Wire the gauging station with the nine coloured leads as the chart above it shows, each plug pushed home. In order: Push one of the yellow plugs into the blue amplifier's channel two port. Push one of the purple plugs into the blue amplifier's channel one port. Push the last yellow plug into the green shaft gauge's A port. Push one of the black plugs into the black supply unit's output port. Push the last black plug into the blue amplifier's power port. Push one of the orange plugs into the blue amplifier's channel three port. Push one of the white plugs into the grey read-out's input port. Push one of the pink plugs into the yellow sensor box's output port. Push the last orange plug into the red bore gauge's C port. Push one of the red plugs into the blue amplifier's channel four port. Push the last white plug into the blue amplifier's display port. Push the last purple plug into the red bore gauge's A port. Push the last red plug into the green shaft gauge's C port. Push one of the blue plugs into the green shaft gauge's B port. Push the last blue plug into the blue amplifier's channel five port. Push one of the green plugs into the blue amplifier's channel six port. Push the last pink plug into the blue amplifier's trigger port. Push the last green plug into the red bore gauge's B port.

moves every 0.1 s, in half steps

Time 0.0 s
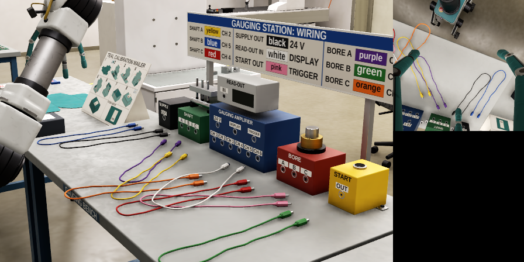C517 R396576659500600500460500592175t500404700i583548700m417548700e427523575

R498498499
R500500500t500506500i495497500m505497500
R506502500t500512500i490494500m510494500
R512506502t500512500i490494500m510494500
R520508503t500511500i491495500m509495500
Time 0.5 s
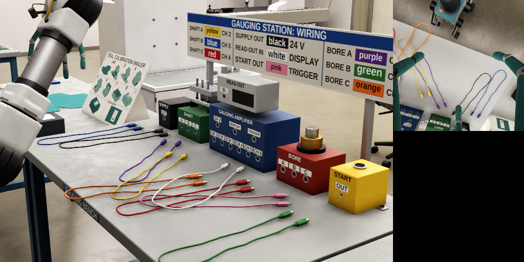C517 R397577659500600500460500592157t500415700i573542700m427542700e428523575

R518508502t500511500i490495500m510495500
Rt500511500i491495500m509495500
Rt500511500i491495500m509495500
Rt500511500i491494500m509494500
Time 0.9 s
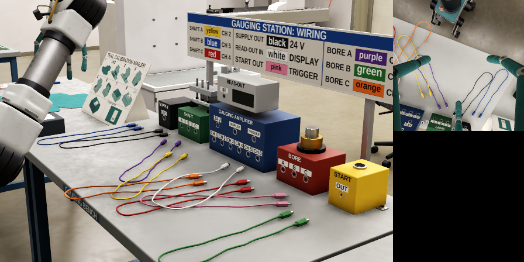C517 R400578659499600500460500592130t500430700i562536700m438536700e430524575

Rt500511500i491494500m509494500
Rt500511500i490494500m510494500
Rt500511500i490495500m510495500
Rt500511500i490495500m510495500
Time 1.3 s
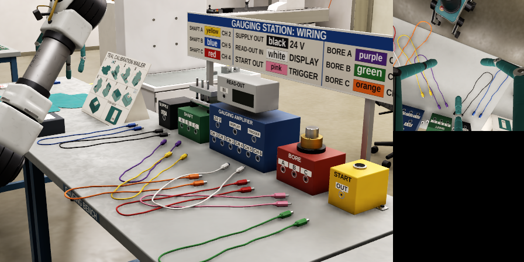C517 R400578659500600500460500592105t500442700i551529700m449529700e430524575

R496498501t500512500i490494500m510494500
R494496500t500512500i490494500m510494500
Rt500512500i490494500m510494500
Rt500512500i490494500m510494500
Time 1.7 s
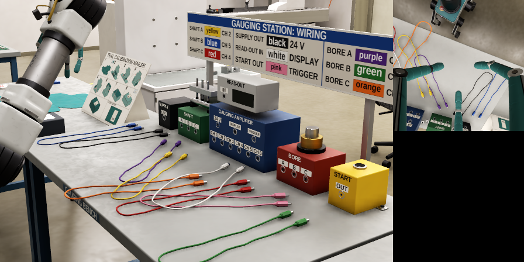C517 R399577659500600500460500592071t500460700i537521700m463521700e430524575

Rt500512500i489494500m511494500
Rt500506500i490494500m510494500
Rt500504500i495497500m505497500
Rt500505499i495497499m505497499
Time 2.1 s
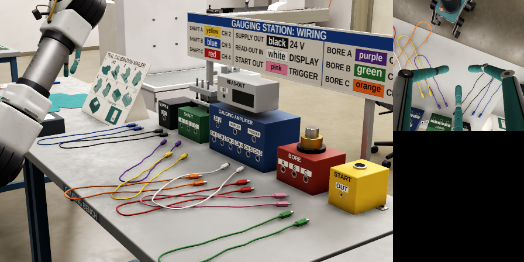C517 R399577659500600500460500592046t500471700i525515700m475515700e430524575

R501500503t500501500i499499500m501499500
R506500506504502499500
R513500513509506499500
R522498522513508498500
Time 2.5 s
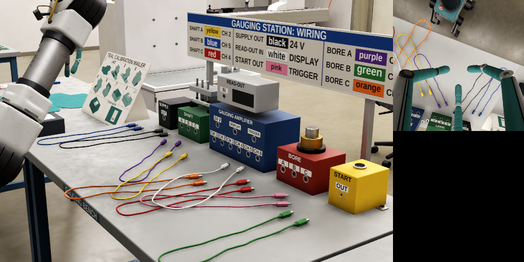C517 R400578660500600502461498592043t500472700i524514700m476514700e430524575

R532496530520512498500
R544496540524514497500
R553494545530516499500
R563492552534518499500
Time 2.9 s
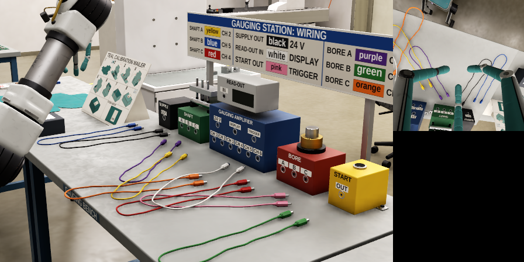C517 R407577667501599513467488594043t500472700i524514700m476514700e434525572

R572488557540520499500
R580482563545520498500e557518462
R586476564551520500500
R592472564554518501500
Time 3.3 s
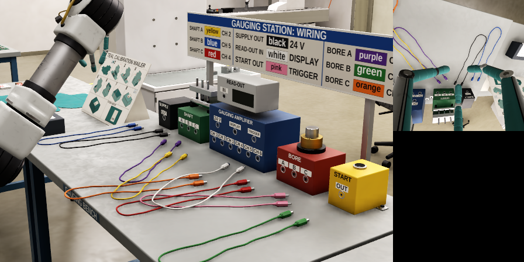C517 R419575678504593535478466591043t500472700i524514700m476514700e442527566

R597468564556518502500
R594462559561514501500
R590456553562510504500
R585454543564506504500
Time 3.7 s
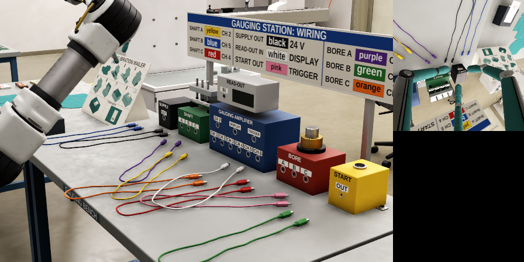C517 R435568690507578563486439578043t500472700i524514700m476514700e452531557

R574452531565500507500
R558454517565494509500
R539456502562486510500e574562417
R516462484559478511500e569566411
